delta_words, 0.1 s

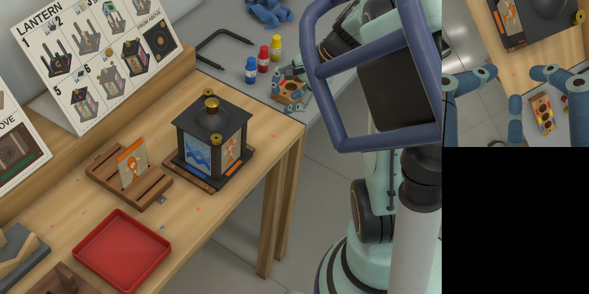R 155 866 928, -45 88 13, -5 -18 98, 42, tips 0 -32 146, 24 14 146, -24 14 146. Base. Camera 1099, 0 74 67, 100 0 0

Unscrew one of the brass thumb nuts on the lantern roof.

R left 33 up 3 near 8 ccw 3 tipright 5 close 24t500505499i494496498m506496498
